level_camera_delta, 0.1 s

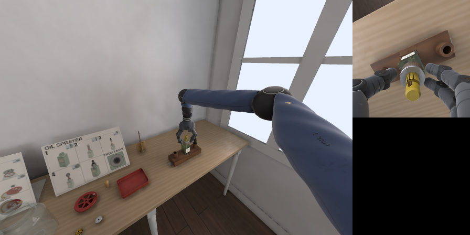R 75 557 731, 0 100 0, -99 0 -10, 52, tips 0 -38 177, 15 37 178, -15 36 178. Base. Camera 716, 0 44 90, 100 0 0

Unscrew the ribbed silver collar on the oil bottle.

R500499500500527500493t500507500i500494500m500494500
